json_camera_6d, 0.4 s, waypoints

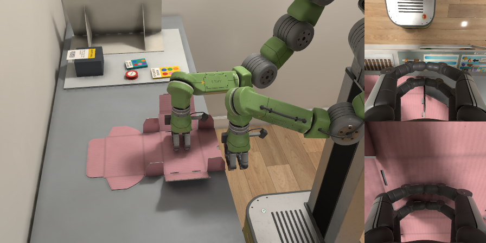R -7 85 1464, -2 78 63, 11 63 -77, 0, tips 18 -9 124, 18 5 124, -18 7 125, -18 -7 125. L 167 138 1352, 0 78 63, 11 63 -77, 0, tips 18 7 130, 18 -5 130, -18 -6 131, -18 6 131. Base. Camera 987, 0 -77 -63
{"right": {"position": [-0.007, 0.085, 1.464], "rotation": [0.994, -0.055, 0.097, 0.110, 0.625, -0.773], "gripper": 0.000, "thumb": [0.018, -0.009, 0.124], "index": [0.018, 0.005, 0.124], "middle": [-0.018, 0.007, 0.125], "ring": [-0.018, -0.007, 0.125]}, "left": {"position": [0.167, 0.138, 1.352], "rotation": [0.994, -0.072, 0.086, 0.112, 0.627, -0.771], "gripper": 0.000, "thumb": [0.018, 0.007, 0.130], "index": [0.018, -0.005, 0.130], "middle": [-0.018, -0.006, 0.131], "ring": [-0.018, 0.006, 0.131]}, "base": [0.000, 0.000, 0.000]}

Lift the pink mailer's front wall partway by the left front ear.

{"right": {"position": [-0.003, 0.097, 1.477], "rotation": [0.994, -0.069, 0.089, 0.112, 0.631, -0.767], "gripper": 0.012, "thumb": [0.018, -0.013, 0.130], "index": [0.018, 0.014, 0.130], "middle": [-0.018, 0.013, 0.130], "ring": [-0.018, -0.013, 0.130]}, "left": {"position": [0.138, 0.127, 1.339], "rotation": [0.994, -0.072, 0.086, 0.112, 0.627, -0.771], "gripper": 0.000, "thumb": [0.018, 0.006, 0.129], "index": [0.018, -0.002, 0.128], "middle": [-0.018, -0.004, 0.129], "ring": [-0.018, 0.002, 0.129]}, "base": [0.000, 0.000, 0.000]}
